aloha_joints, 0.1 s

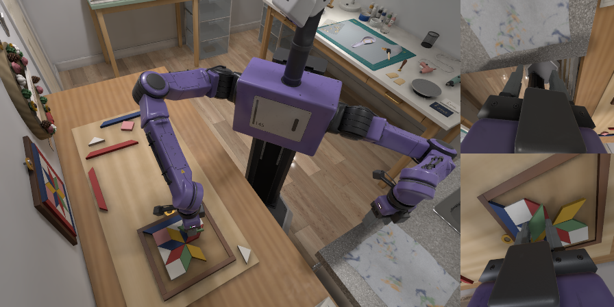R joints 114 31 53 94 88 79 80, 529 -153 72, 0 -1 -100, 77 64 -1, 33. L joints 139 104 61 133 -28 -144 122, 330 390 187, 0 0 -100, 53 -85 0, 55. Torso joints 750. Base. Camera 863 53 934, -61 -18 -77, -36 93 7
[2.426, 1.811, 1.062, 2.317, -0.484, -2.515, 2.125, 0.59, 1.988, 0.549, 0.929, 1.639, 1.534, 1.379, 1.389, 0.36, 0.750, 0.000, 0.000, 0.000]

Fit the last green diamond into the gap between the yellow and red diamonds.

[2.426, 1.811, 1.063, 2.318, -0.482, -2.515, 2.126, 0.59, 1.911, 0.417, 0.968, 1.510, 1.552, 1.362, 1.223, 0.01, 0.750, 0.000, 0.000, 0.000]
